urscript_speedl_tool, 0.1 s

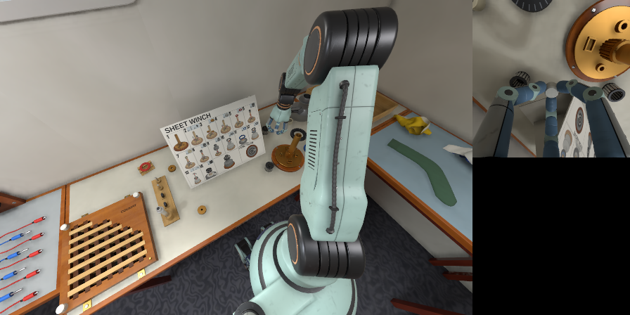R 202 593 561, -1 100 1, -40 0 -92, 18, tips 0 -17 146, 16 9 146, -14 8 146. Base. Camera 693, 0 83 55, 100 0 0

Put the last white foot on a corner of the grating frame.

speedl(in_tool([-0.076, 0.257, -0.050, 0.01, -0.01, -0.18]), a=5)
rq_move(250)
set_thumb([0.000, 0.000, 0.000])
set_index([0.000, 0.000, 0.000])
set_middle([0.000, 0.000, 0.000])
set_base([0.000, 0.000, 0.00])
